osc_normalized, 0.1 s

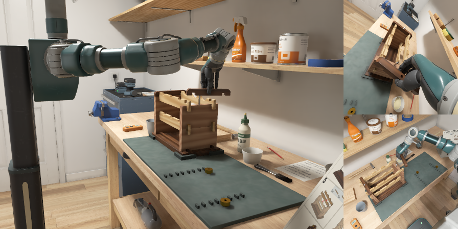R 600 -177 305, 1 0 -100, 20 98 0, 17, tips 15 29 124, 21 62 125, 3 60 126, -13 59 122, -27 58 109. Base. Camera -15 -1171 448, 41 89 -21, 91 -42 1

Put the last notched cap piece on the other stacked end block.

[-0.006, 0.086, 0.025, 0.001, 0.001, 0.114, 0.95, 0.000, 0.000, 0.000, 0.000, 0.000, 0.000, 0.000, 0.000, 0.000, 0.000, 0.000, 0.000, 0.000, 0.000, 0.000, 0.000, 0.000, 0.000]
